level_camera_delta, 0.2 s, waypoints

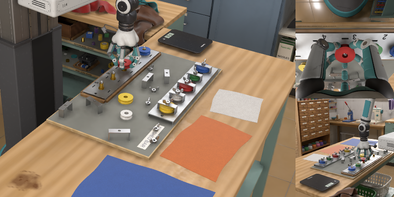R -32 935 1761, 0 100 0, 99 0 16, 50, tips 0 -31 146, 31 -10 145, 20 27 146, -20 27 146, -31 -10 146. Camera 997, 4 53 85, 100 -7 0

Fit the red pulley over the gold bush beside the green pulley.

R499515501500498500485t500511496i486504494m491486494r508487494l513504495
